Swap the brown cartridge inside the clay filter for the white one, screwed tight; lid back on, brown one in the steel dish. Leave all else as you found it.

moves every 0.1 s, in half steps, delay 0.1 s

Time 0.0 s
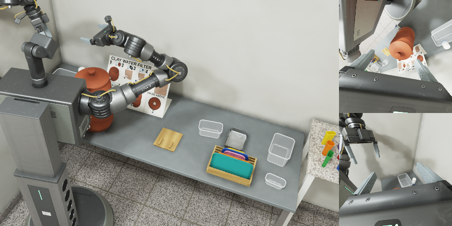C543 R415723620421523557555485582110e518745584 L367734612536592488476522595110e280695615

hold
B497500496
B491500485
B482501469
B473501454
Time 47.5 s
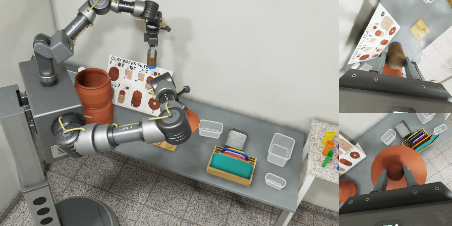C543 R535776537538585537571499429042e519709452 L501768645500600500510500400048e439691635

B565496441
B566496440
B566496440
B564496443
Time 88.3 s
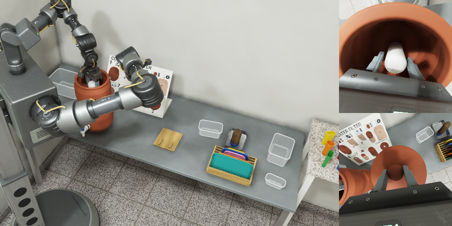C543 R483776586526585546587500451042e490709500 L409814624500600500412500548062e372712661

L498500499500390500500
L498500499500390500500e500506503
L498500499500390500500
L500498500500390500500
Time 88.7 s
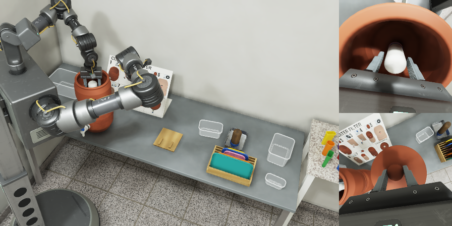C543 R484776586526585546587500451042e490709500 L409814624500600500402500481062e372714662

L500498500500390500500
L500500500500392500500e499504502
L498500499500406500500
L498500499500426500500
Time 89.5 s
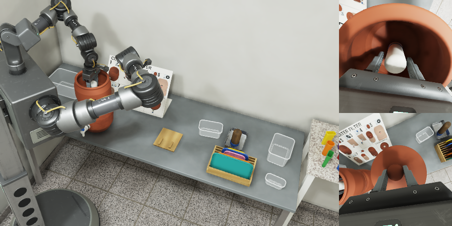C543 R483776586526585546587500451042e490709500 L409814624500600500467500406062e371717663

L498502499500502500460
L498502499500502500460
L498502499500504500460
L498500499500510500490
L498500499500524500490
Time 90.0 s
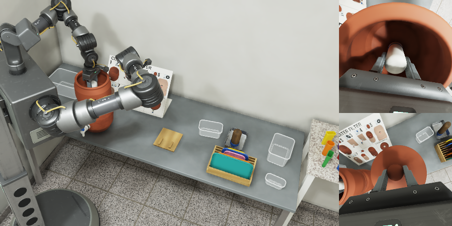C543 R483776586526585546587500451042e490709500 L409814624500600500465500406048e371717663

L498500499500540500490
L498500499500564500500
L498500499500586500500e504492495
L498500499500600500500
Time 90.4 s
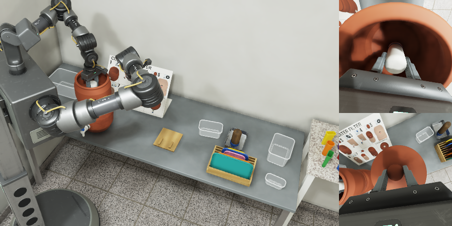C543 R483776586526585546587500451042e490709500 L409814624500600500434500425048e371716663

L498500499500606500500
L498500499500610500500e504490493
L498500499500614500500
L498500499500614500500
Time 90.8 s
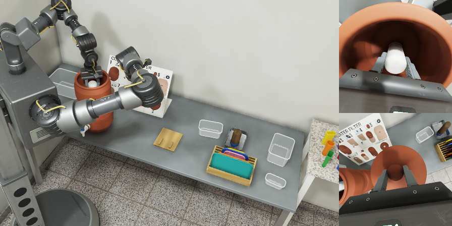C543 R483776586526585546587500451042e490709500 L409814624500600500402500481048e372715662

L498500499500612500500e504490493
L498500499500610500500
L498500499500610500500
L498500499500612500500e504490493
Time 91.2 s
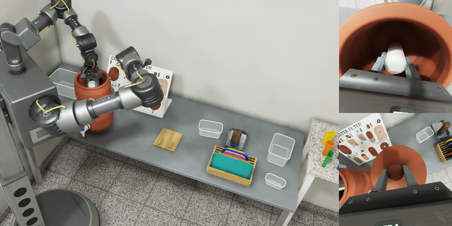C543 R483776586526585546587500451042e490709500 L409814624500600500424500566048e372712661

L498500499500612500500
L498500499500614500500
L498500499500612500500e504490493
L498502499500612500500
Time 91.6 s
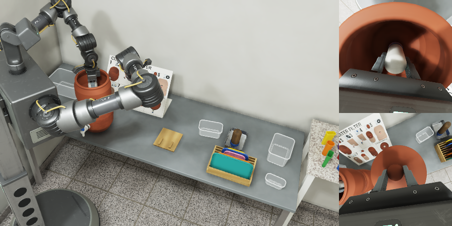C543 R484776586526585546587500451042e490709500 L409814624500600500485500599048e372711660

L498502499500612500500
L498504499500612500500e502492494
L498504499500612500500
L498506499500612500500
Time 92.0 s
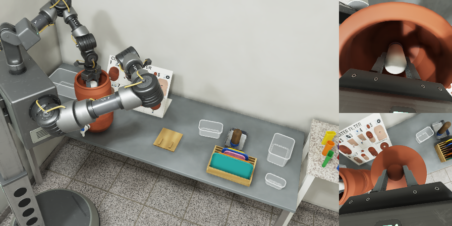C543 R483776586526585546587500451042e490709500 L409814624500600500568500573048e373708658

L498506499500610500500e505494494
L498506499500600500500
L498506499500586500500
L498506499500570500500
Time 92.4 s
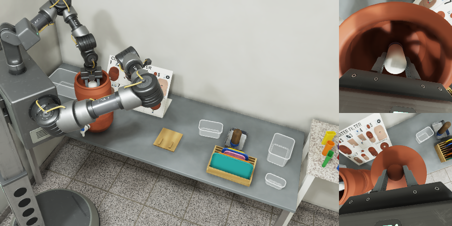C543 R483776586526585546587500451042e490709500 L409815624500600500599500515048e374707657

L498506499500556500500e499520510
L498506499500542500500
L498506499500532500500
L498506499500524500500
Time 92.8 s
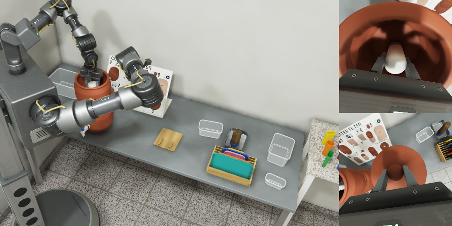C543 R483776586526585546587500451042e490709500 L409815624500600500596500473049e373708658

L500506500500518500500
hold
hold
hold
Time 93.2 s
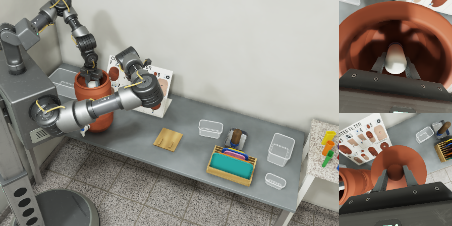C543 R483776586526585546587500451042e490709500 L409815624500600500593500464048e373708658

L500506500500504500522
hold
L500504500
hold
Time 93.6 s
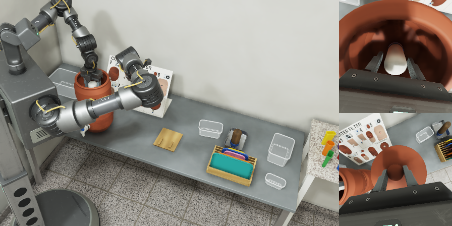C543 R484776586526585546587500451042e490709500 L410816624500600500593500463070e374709658

L497486500
L497464500
R486496504500498500500 L498436499
R466498516500492500500 L498410499
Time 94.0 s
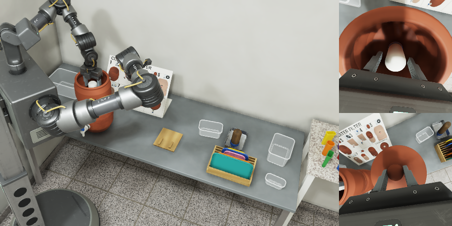C543 R483776587526585546587500451042e490709501 L410809624500600500593500463070e371704658

R436498532497484500500 L497402503500498500500
R407496547497478500500 L497406516501492498500e452434488
R387496559497474500500 L496422539504476493500
R379496565499470502500 L493438573508456488500
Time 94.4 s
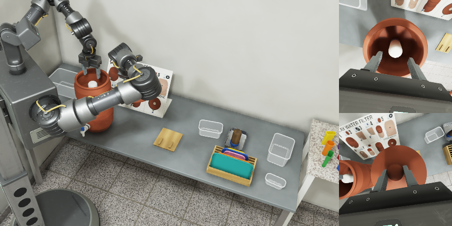C543 R466776595519586548593499464042e486707513 L409790628502600502595498470070e361691656

R376498565499470502500e459488588 L491456597509440484500
R377498564500470500500e453490589 L492474611508430478500
R376496565500470500500e449490588 L492484617508426475500
R377496564502470501500e446496582 L491490616506428474500
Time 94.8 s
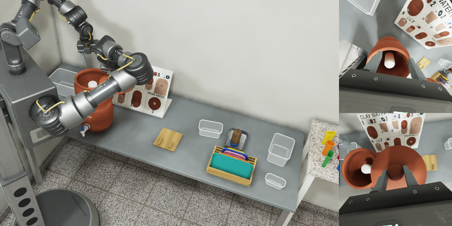C543 R440776609508586550599499485042e477705532 L408783650514598511597485517070e345690663

R379498562503470500500e444498578 L491492616503428471500
R383498561506470500500e441502576 L492492617502428467500e428544541
R397502554504474501500e446506564 L492490614500432466500e431550541
R418510541503480500500 L492492609497436466500
